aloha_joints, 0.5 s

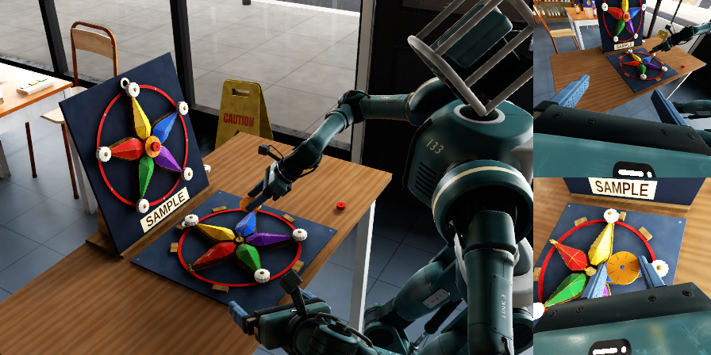R joints 65 46 -82 114 -152 72 73, 540 -166 95, 70 1 -71, 3 -100 1, 56. L joints 5 63 28 91 -59 85 -63, 437 421 289, 50 -79 -36, -87 -48 -13, 110. Torso joints 362. Base. Camera 361 1120 975, 9 -84 -53, -100 -10 -1
[0.084, 1.093, 0.483, 1.588, -1.022, 1.484, -1.108, 1.00, 1.132, 0.797, -1.428, 1.983, -2.659, 1.252, 1.282, 0.51, 0.362, 0.000, 0.000, 0.000]

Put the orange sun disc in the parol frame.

[0.083, 1.091, 0.484, 1.588, -1.023, 1.484, -1.109, 1.00, 1.117, 0.635, -1.483, 1.989, -2.720, 1.277, 1.295, 0.49, 0.363, 0.000, 0.000, 0.000]
